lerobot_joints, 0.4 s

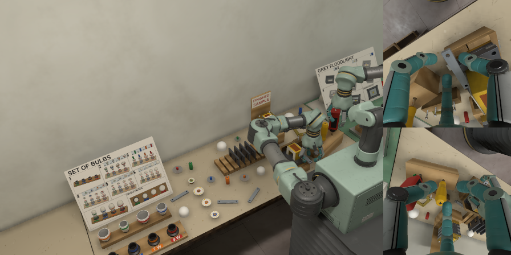R joints 128 56 -116 123 -101 102 119, 391 -279 246, 0 0 -100, 1 100 0, 38, tips 0 -27 146, 23 13 146, -23 14 146. L joints 91 -6 -99 93 -119 97 160, 392 -130 91, 0 0 -100, 0 100 0, 39, tips 0 29 147, 23 -14 147, -23 -14 147. Torso joints 346. Base. Camera -520 794 1344, 72 -28 -63, -44 -89 -12
{"right_j1.pos": 128.3, "right_j2.pos": 56.2, "right_j3.pos": -116.5, "right_j4.pos": 122.5, "right_j5.pos": -101.2, "right_j6.pos": 102.2, "right_j7.pos": 119.0, "right_grip.pos": 26, "right_thumb_x.pos": 0.0, "right_thumb_y.pos": -27.2, "right_thumb_z.pos": 146.4, "right_index_x.pos": 22.6, "right_index_y.pos": 13.0, "right_index_z.pos": 146.2, "right_middle_x.pos": -23.3, "right_middle_y.pos": 13.5, "right_middle_z.pos": 146.3, "left_j1.pos": 91.3, "left_j2.pos": -6.1, "left_j3.pos": -99.0, "left_j4.pos": 93.1, "left_j5.pos": -119.0, "left_j6.pos": 96.8, "left_j7.pos": 159.5, "left_grip.pos": 27, "left_thumb_x.pos": 0.0, "left_thumb_y.pos": 29.3, "left_thumb_z.pos": 147.2, "left_index_x.pos": 22.7, "left_index_y.pos": -13.5, "left_index_z.pos": 147.0, "left_middle_x.pos": -23.1, "left_middle_y.pos": -13.6, "left_middle_z.pos": 146.7, "t1.pos": 346.0, "forward.pos": 0.0, "left.pos": 0.0, "turn_left.pos": 0.0}

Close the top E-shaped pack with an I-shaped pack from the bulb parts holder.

{"right_j1.pos": 128.3, "right_j2.pos": 56.2, "right_j3.pos": -116.5, "right_j4.pos": 122.5, "right_j5.pos": -101.2, "right_j6.pos": 102.2, "right_j7.pos": 119.0, "right_grip.pos": 26, "right_thumb_x.pos": 0.0, "right_thumb_y.pos": -26.8, "right_thumb_z.pos": 146.3, "right_index_x.pos": 23.1, "right_index_y.pos": 13.4, "right_index_z.pos": 146.2, "right_middle_x.pos": -23.4, "right_middle_y.pos": 13.5, "right_middle_z.pos": 146.3, "left_j1.pos": 91.2, "left_j2.pos": -6.1, "left_j3.pos": -99.0, "left_j4.pos": 94.1, "left_j5.pos": -119.3, "left_j6.pos": 96.8, "left_j7.pos": 160.5, "left_grip.pos": 27, "left_thumb_x.pos": 0.0, "left_thumb_y.pos": 27.1, "left_thumb_z.pos": 147.0, "left_index_x.pos": 23.0, "left_index_y.pos": -13.9, "left_index_z.pos": 147.1, "left_middle_x.pos": -23.7, "left_middle_y.pos": -13.8, "left_middle_z.pos": 146.8, "t1.pos": 346.0, "forward.pos": 0.0, "left.pos": 0.1, "turn_left.pos": 0.0}
